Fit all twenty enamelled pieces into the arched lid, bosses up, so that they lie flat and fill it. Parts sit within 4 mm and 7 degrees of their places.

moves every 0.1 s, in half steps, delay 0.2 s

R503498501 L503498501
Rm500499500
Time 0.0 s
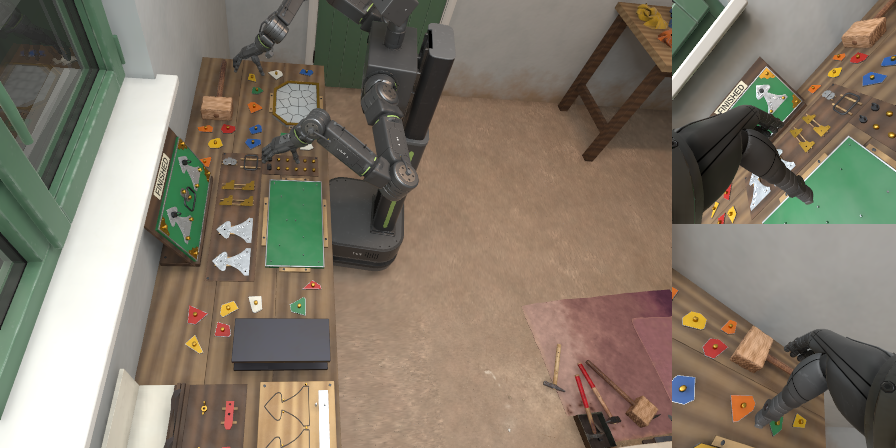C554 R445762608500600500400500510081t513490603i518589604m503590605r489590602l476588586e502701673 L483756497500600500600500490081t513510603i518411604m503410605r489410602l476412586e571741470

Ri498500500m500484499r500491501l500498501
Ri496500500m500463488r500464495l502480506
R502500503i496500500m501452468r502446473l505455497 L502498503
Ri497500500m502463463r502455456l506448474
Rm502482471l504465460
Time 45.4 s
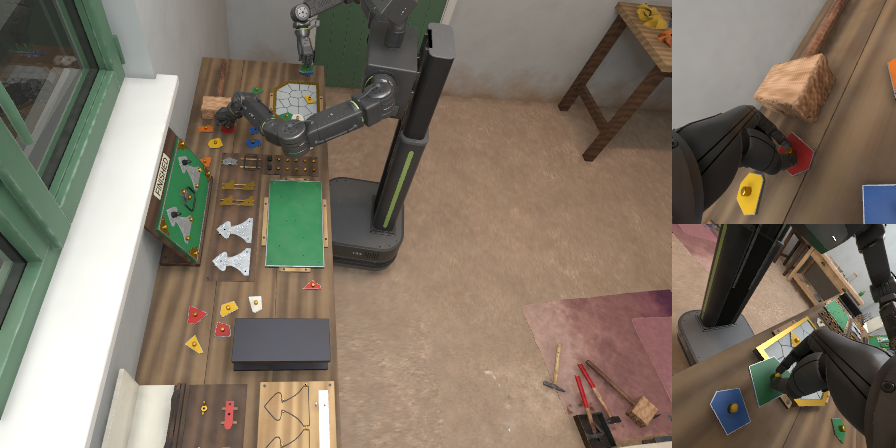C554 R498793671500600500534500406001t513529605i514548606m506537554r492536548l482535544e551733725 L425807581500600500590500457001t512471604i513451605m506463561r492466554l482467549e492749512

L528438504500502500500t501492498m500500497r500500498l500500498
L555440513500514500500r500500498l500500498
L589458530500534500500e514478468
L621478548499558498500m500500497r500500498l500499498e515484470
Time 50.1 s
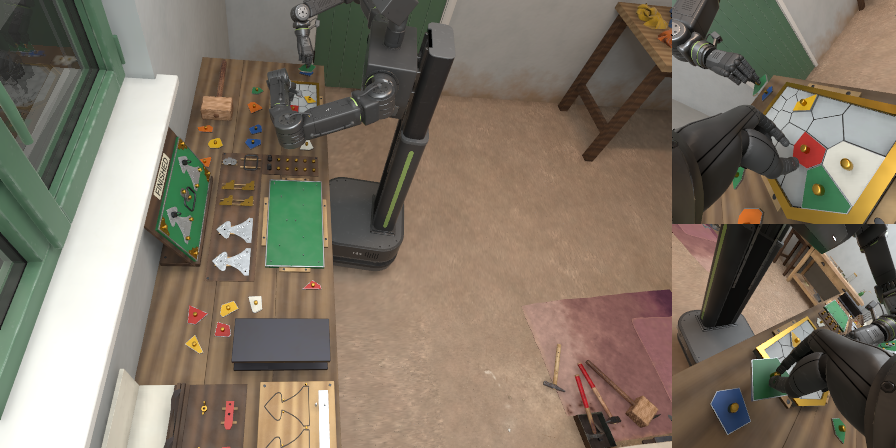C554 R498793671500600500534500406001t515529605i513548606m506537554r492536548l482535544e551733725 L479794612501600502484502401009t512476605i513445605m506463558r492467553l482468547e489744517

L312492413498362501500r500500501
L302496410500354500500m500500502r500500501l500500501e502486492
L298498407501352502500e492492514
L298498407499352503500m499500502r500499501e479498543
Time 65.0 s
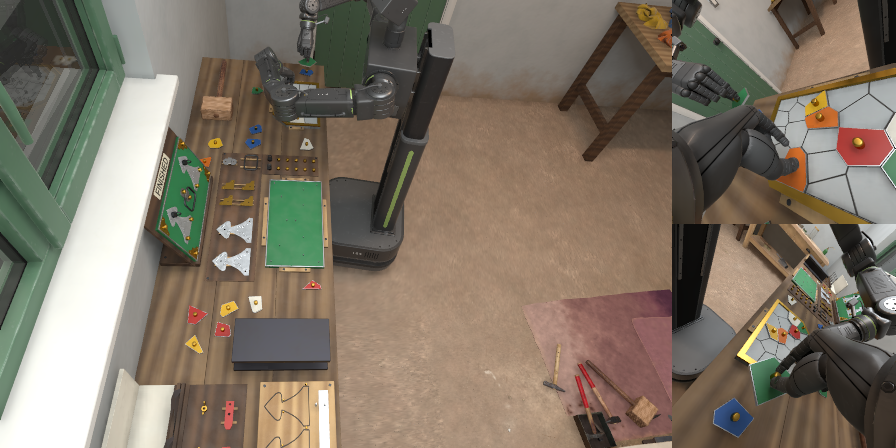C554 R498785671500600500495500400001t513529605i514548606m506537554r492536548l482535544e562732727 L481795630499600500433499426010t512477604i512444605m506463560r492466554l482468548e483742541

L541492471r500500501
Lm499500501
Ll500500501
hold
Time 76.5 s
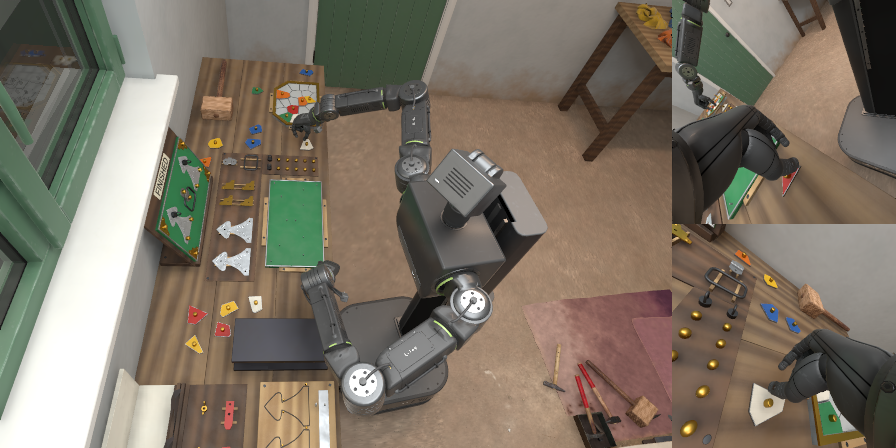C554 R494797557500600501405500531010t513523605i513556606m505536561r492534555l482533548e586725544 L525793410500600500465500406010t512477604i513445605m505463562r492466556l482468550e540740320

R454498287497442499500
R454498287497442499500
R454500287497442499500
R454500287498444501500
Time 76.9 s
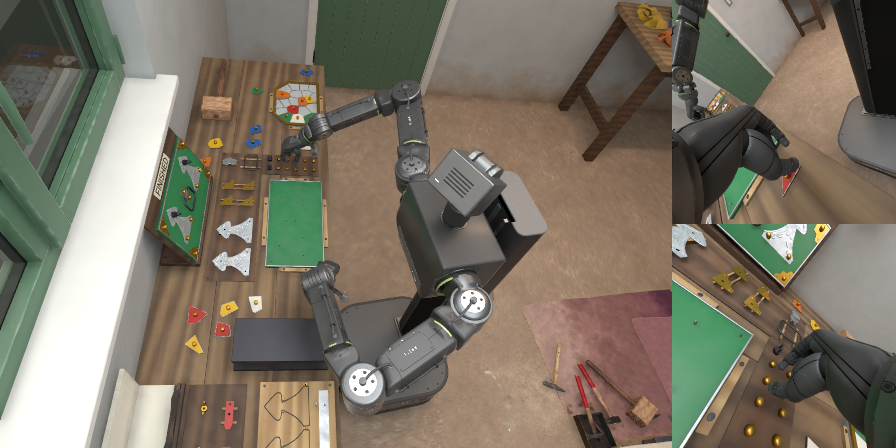C554 R486797521500600501400500498010t513523605i513556606m505537562r492534555l482533549e576727544 L525793410500600500465500406010t512477604i513445605m505463562r492466556l482468550e540740320

R454498287498444501500
R455498288498444501500
R457496290498444501500
R457498290498444501500e351540429
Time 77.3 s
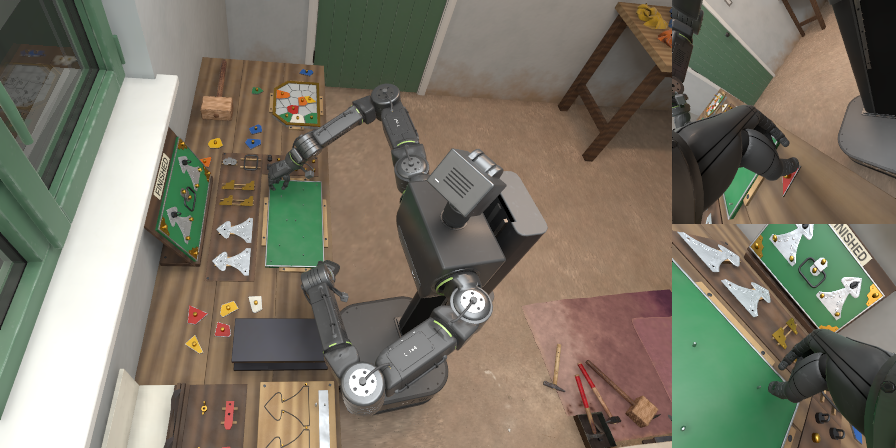C554 R478797488500600500405500468010t513523605i513556606m505537562r492534555l482533550e557733541 L525793410500600500465500406010t512477604i513445605m505463562r492466556l482468550e540740320

R457498290498444501500e350534411
R455498291498442501500e350524392
R455496291500444500500e356522375
R455496291501444502500
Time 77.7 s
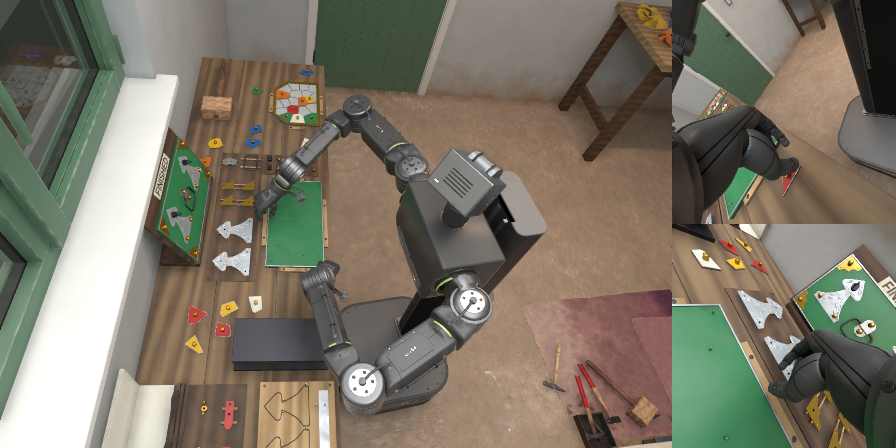C554 R470797456500600500419500441010t513523605i513556606m505537562r492534555l482533550e533739529 L525793410500600500465500406010t512477604i513445605m505463562r492466556l482468550e540740320

R455496288499444503500
R455496288499444503500
R455498288498444501500
R455498291498444501500
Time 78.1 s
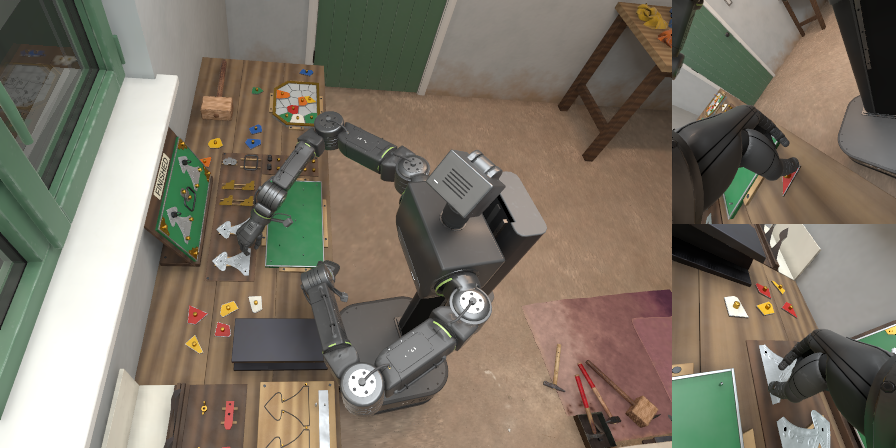C554 R462797424501600501440501420010t513523605i513556606m505537562r492534555l482533550e514742507 L525793410500600500465500406010t512477604i513445605m505463562r492466556l482468550e540741320

R456498293498444501500e450518283
R458500308498448501500
R464504330497456502500
R477524374497468502500
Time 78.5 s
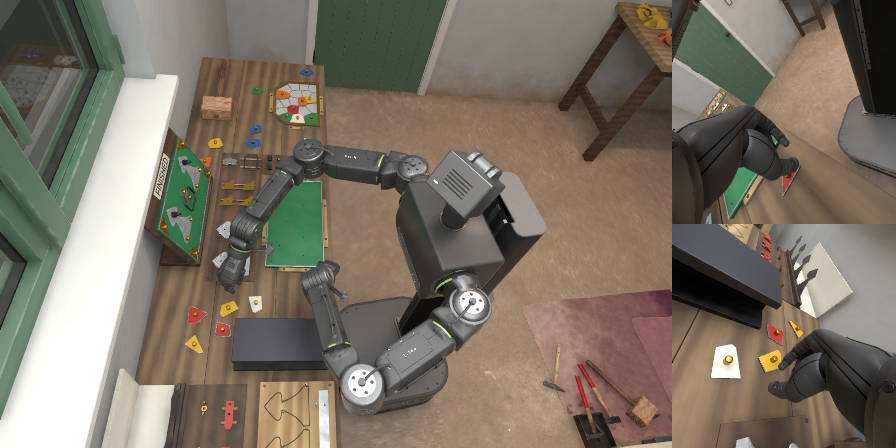C554 R455797393501600501467501406010t513523605i513556606m505537562r492534555l482533550e503745475 L525793409500600500465500406010t512477604i513445605m505463562r492466556l482468550e540740320

R488544418498478504500
R494556459
R498554485
R499538498
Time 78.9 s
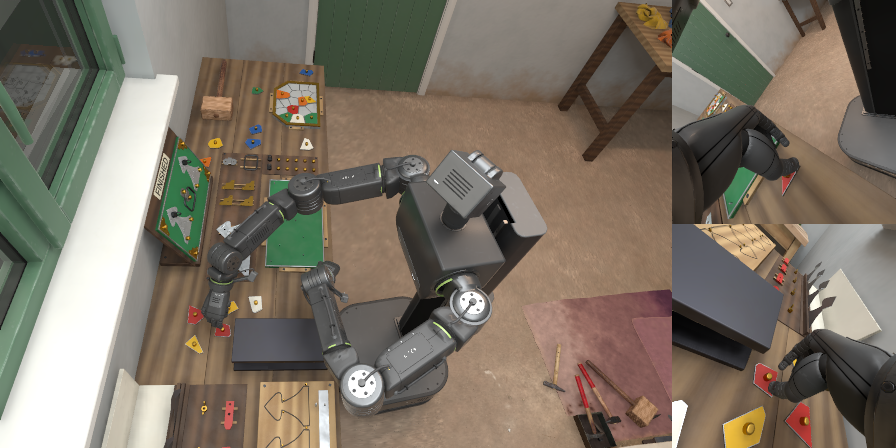C554 R451802376501600500482500402010t513523605i513556606m505537562r492534555l482533550e506748451 L525793409500600500465501406010t512477604i513445605m505463562r492466556l482468550e540740320

hold
hold
hold
hold
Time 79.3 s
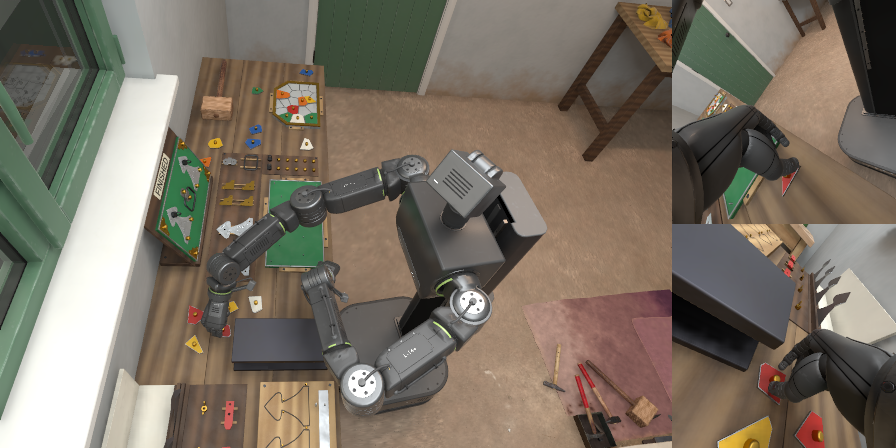C554 R451806375500600500482500402010t513523605i513556606m505537562r492534555l482533550e507751448 L525793409500600500465500406010t512477604i513445605m505463562r492466556l482468550e540740320

hold
hold
R503498505
L501500502
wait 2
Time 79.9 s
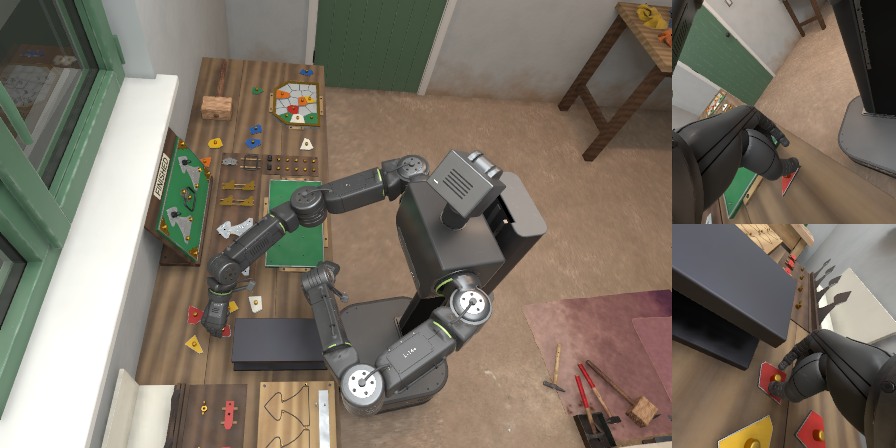C554 R451807376500600500482500402010t513523605i513556606m505537562r492534555l482533550e507751449 L525793409500600500465501406010t512477604i513445605m505463562r492466556l482468550e540740320

L501498502
R504498502
hold
hold
R502500503
R503500505
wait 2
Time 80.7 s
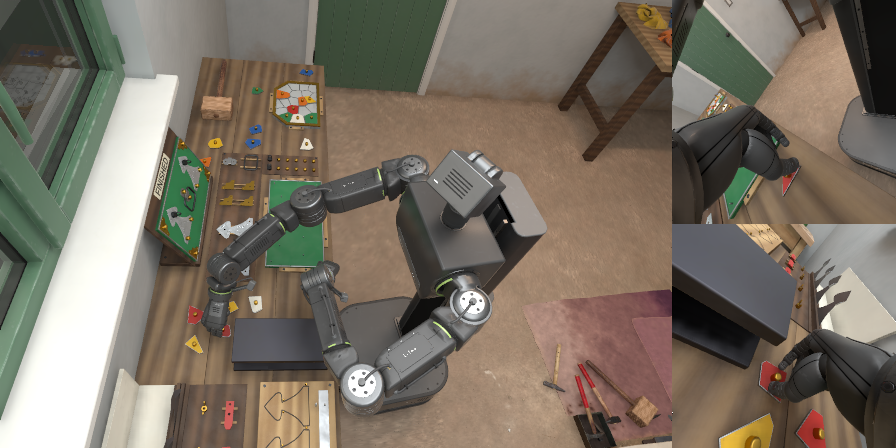C554 R451807376500600500482500402010t513523605i513556606m505537562r492534555l482533550e507751449 L525793409500600500465501406010t512477604i513445605m505463562r492466556l482468550e540740320

hold
Rt500504500i500497500
Rt500506500i500495500
R503500501t500506500i500494500
Rt499506500i500494500
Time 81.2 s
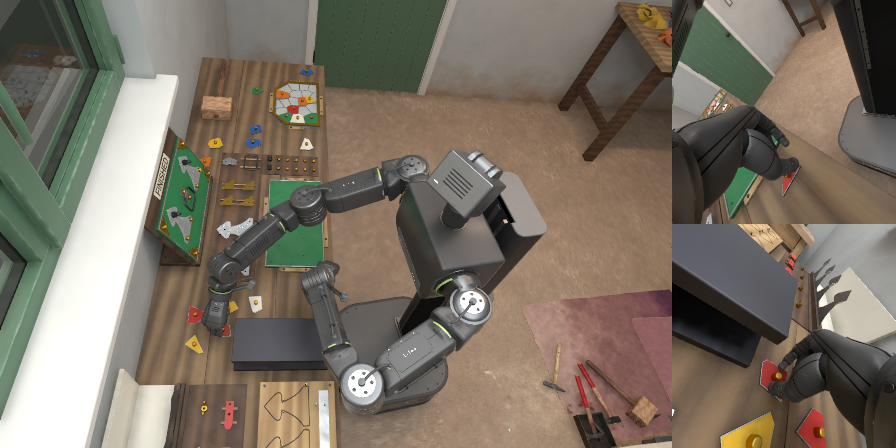C554 R451807376500600500482500402006t513526605i513554606m505537562r492534555l482533550e507751449 L525793409500600500465501406010t512477604i513445605m505463562r492466556l482468550e540740320

Rt500506500i501494500
Rt500503499i500497499
Rt501507497i501493497m500500499r500500499l501500499
Rt501509496i501492496m500500497r500500497l501500498
